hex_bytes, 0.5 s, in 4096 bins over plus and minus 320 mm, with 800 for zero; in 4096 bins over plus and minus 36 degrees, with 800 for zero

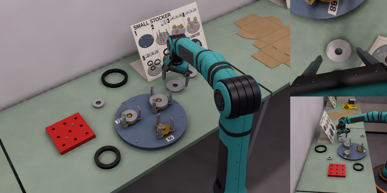R 129 1056 1207, 0 100 0, -91 0 42, 109. Camera 1899, -1 69 72, 100 2 0

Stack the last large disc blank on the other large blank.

80080187E80080080001F
